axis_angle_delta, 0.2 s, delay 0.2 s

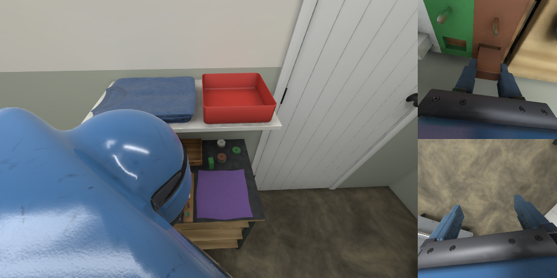R 516 -396 -7, 0 0 -100, 0 100 0, 94. L 193 837 74, 22 32 -92, -81 58 0, 40. Head 52 46. Camera 81 63 776, 43 55 -72, 78 -62 0

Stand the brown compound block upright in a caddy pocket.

right position: 0.0 0.0 0.0
left position: 0.1 0.0 -0.3; rotation: -0.45 -0.53 -0.71 0.7; gripper: 3.2
head: -0.2 0.1
